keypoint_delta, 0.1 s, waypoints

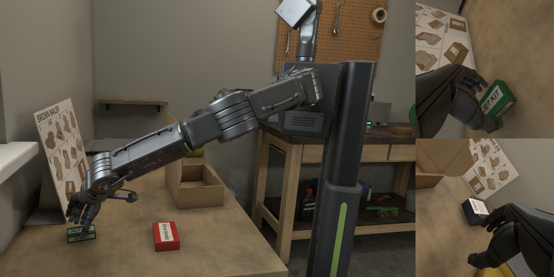R -31 254 1343, -28 96 -2, -84 -25 -49, 49, tips 12 9 104, 18 70 106, 3 70 105, -11 70 102, -23 72 92. L -292 393 694, -31 94 -15, 44 0 -90, 57, tips 13 -5 104, 18 -74 105, 3 -74 105, -11 -75 103, -23 -74 92. Base. Camera 1221, 1 21 98, 100 -5 0

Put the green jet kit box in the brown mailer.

R500500499504501504497499499t500500500i500501499m500500500r500499501l500499500 L500510499495500512506500488t500493500i500507500m500507500r500506500l500504500 B500500500
